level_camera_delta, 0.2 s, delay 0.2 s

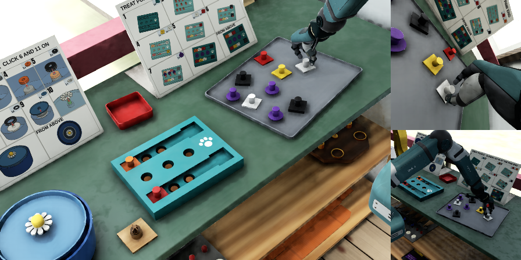R 254 926 1270, 19 97 14, -60 1 80, 19, tips 15 23 124, 15 70 125, 6 44 74. Camera 1785, -6 68 73, 100 9 0

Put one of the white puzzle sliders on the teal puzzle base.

R501504500500500500498t500503500i500498500m500500500
